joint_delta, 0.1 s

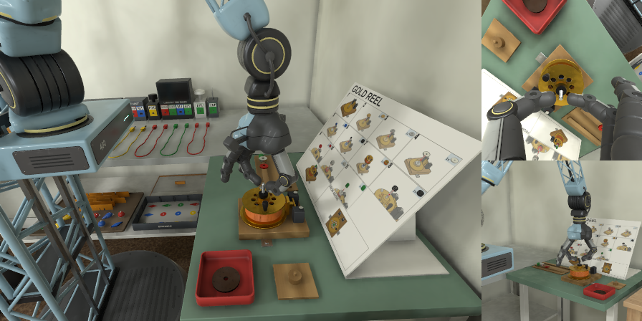R joints 43 28 27 126 -24 30 -125, 541 -177 97, 1 0 -100, -59 80 -1, 17, tips 0 -22 158, 30 98 175, 0 19 160, -30 99 174. Torso joints 484. Camera 444 -643 420, 9 88 -47, 99 -12 -4

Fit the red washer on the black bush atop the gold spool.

R503488518500506515483503t500498500i500517490m500502500r500519489
